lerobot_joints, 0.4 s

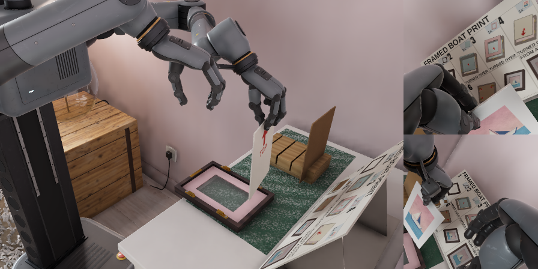R joints 83 56 -52 95 -105 72 -147, 589 -14 367, 10 7 -99, 90 41 12, 40, tips 17 19 124, 26 75 125, 6 75 125, -15 76 121. L joints 73 62 -68 104 53 -68 66, 680 154 255, 8 0 -100, -100 -2 -8, 0, tips 16 -41 124, 24 -54 125, 6 -54 124, -13 -42 57. Torso joints 651. Base. Camera 907 -543 666, -42 73 -53, 86 51 2
{"right_j1.pos": 83.1, "right_j2.pos": 56.1, "right_j3.pos": -51.8, "right_j4.pos": 94.8, "right_j5.pos": -105.4, "right_j6.pos": 72.1, "right_j7.pos": -146.6, "right_grip.pos": 41, "right_thumb_x.pos": 17.0, "right_thumb_y.pos": 18.5, "right_thumb_z.pos": 123.8, "right_index_x.pos": 26.1, "right_index_y.pos": 74.8, "right_index_z.pos": 124.6, "right_middle_x.pos": 5.6, "right_middle_y.pos": 74.7, "right_middle_z.pos": 124.6, "right_ring_x.pos": -15.2, "right_ring_y.pos": 75.7, "right_ring_z.pos": 121.2, "left_j1.pos": 73.3, "left_j2.pos": 62.2, "left_j3.pos": -67.7, "left_j4.pos": 104.2, "left_j5.pos": 53.2, "left_j6.pos": -68.0, "left_j7.pos": 65.6, "left_grip.pos": 0, "left_thumb_x.pos": 16.0, "left_thumb_y.pos": -41.2, "left_thumb_z.pos": 123.5, "left_index_x.pos": 24.1, "left_index_y.pos": -54.1, "left_index_z.pos": 125.1, "left_middle_x.pos": 5.6, "left_middle_y.pos": -54.4, "left_middle_z.pos": 124.1, "left_ring_x.pos": -13.5, "left_ring_y.pos": -42.0, "left_ring_z.pos": 57.2, "t1.pos": 651.2, "forward.pos": 0.0, "left.pos": 0.0, "turn_left.pos": 0.0}

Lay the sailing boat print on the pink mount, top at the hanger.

{"right_j1.pos": 83.1, "right_j2.pos": 56.1, "right_j3.pos": -51.8, "right_j4.pos": 94.9, "right_j5.pos": -105.5, "right_j6.pos": 72.1, "right_j7.pos": -146.5, "right_grip.pos": 41, "right_thumb_x.pos": 17.1, "right_thumb_y.pos": 18.2, "right_thumb_z.pos": 123.8, "right_index_x.pos": 25.9, "right_index_y.pos": 74.9, "right_index_z.pos": 124.6, "right_middle_x.pos": 5.6, "right_middle_y.pos": 74.9, "right_middle_z.pos": 124.6, "right_ring_x.pos": -15.6, "right_ring_y.pos": 75.8, "right_ring_z.pos": 121.2, "left_j1.pos": 72.8, "left_j2.pos": 56.9, "left_j3.pos": -69.4, "left_j4.pos": 105.7, "left_j5.pos": 46.9, "left_j6.pos": -72.1, "left_j7.pos": 74.1, "left_grip.pos": 0, "left_thumb_x.pos": 22.7, "left_thumb_y.pos": -78.1, "left_thumb_z.pos": 103.0, "left_index_x.pos": 22.1, "left_index_y.pos": -32.9, "left_index_z.pos": 114.2, "left_middle_x.pos": 5.6, "left_middle_y.pos": -37.8, "left_middle_z.pos": 114.7, "left_ring_x.pos": -13.2, "left_ring_y.pos": -41.2, "left_ring_z.pos": 57.6, "t1.pos": 651.4, "forward.pos": 0.0, "left.pos": 0.0, "turn_left.pos": 0.0}
